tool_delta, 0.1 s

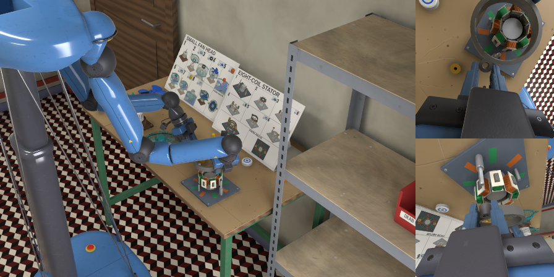R 48 1290 1633, -16 86 48, -95 0 -31, 23. L -53 1290 1764, 42 87 -26, -53 0 -85, 23. Base. Camera 1403, 0 57 82, 100 0 0

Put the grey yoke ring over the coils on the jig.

R528502487500500501477 L518522513499501500477 B500500500
